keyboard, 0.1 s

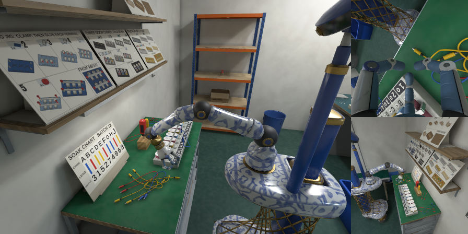R -11 754 884, 52 85 -9, -84 52 16, 20, tips 0 -18 133, 16 9 133, -15 9 133. Base. Camera 837, 0 43 90, 100 0 0

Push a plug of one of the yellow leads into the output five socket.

> f2 s1 x1
